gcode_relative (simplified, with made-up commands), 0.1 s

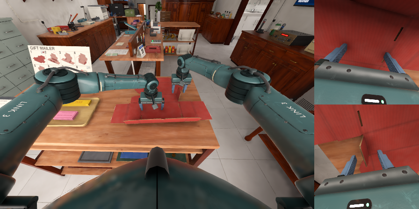R 655 -140 55, 11 0 -99, -4 100 -1, 62. L 538 31 16, 15 0 -99, -2 100 0, 110. Base. Head 0 46. Camera 108 0 483, 70 0 -71, 0 -100 0

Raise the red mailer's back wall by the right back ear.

T2 G91 G1 X0.0 Y0.0 Z0.0 A0.0 B0.0 C0.0 S110.0
